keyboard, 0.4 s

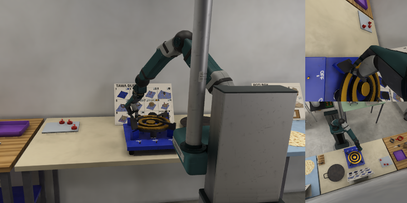R -88 485 1425, 27 96 -3, -79 24 56, 0, tips 16 35 124, 16 54 126, 6 46 63. Base. Camera 1464, 1 26 97, 100 -3 0

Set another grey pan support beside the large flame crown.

> a3 f8 i1 q2
